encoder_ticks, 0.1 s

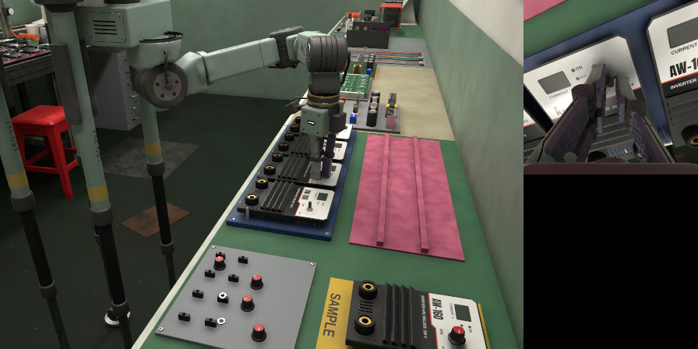R joints -48 97 78 119 78 97 130, 631 -88 853, 0 0 -100, -38 -92 0, 10. Torso joints 579. Base. Camera 735 -927 1264, -24 86 -45, 96 26 0
1503,3151,2938,3399,2935,3150,3529,10,579,0,0,2048

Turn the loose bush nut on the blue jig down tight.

1502,3153,2942,3398,2936,3146,3610,7,578,0,0,2048
